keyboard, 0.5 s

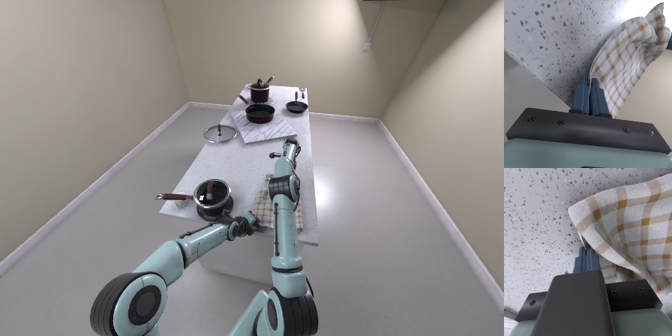R 188 701 662, 1 100 6, -20 6 -98, 2. L 19 702 382, 46 72 52, 57 -69 44, 7. Camera 1623, 0 69 72, 100 0 0

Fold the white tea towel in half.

R> x1 L> d1 r11 w2 x1
